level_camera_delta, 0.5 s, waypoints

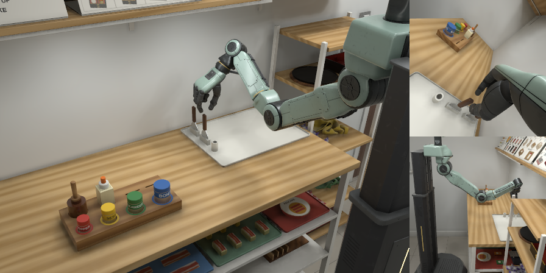R 17 758 1517, -8 99 12, -87 -1 -50, 14, tips 20 33 149, 21 79 150, 8 52 90, -13 48 80. Base. Camera 928, 1 51 86, 100 -2 0

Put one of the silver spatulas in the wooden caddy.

R496546499500500500501t500500500i499501500m500500500r500500500 B500500500
